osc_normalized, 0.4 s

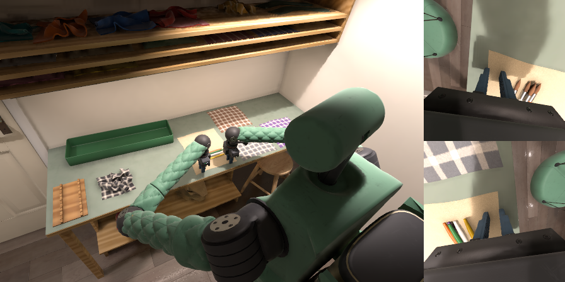R 656 -203 13, 0 0 -100, -100 9 0, 22. L 679 -23 13, 0 0 -100, 100 -10 0, 23. Base. Camera -77 426 1045, 61 -41 -68, -52 -85 4

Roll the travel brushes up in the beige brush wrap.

[0.005, 0.001, -0.003, 0.003, 0.002, 0.001, 0.68, 0.005, -0.002, -0.002, 0.000, 0.000, 0.000, 0.71, 0.000, 0.000, 0.000]
